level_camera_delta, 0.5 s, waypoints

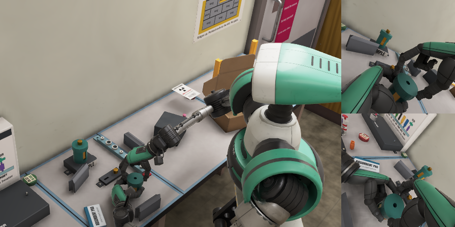R -18 1140 1177, 1 100 0, -99 1 14, 51, tips 14 12 124, 26 78 125, 7 79 125, -10 43 56, -22 41 51. L -17 1181 1174, 57 31 77, 80 0 -59, 42, tips 16 -18 124, 24 -74 125, 7 -76 125, -10 -43 56, -22 -42 51. Base. Camera 1220, 6 58 81, 100 -9 0

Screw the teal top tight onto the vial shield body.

R501501501500501500523t500488499i497517499m499516500r500498504l500499503 L500500500500499500485t505457483i497525492m498522492r500500501l500501500 B500500500
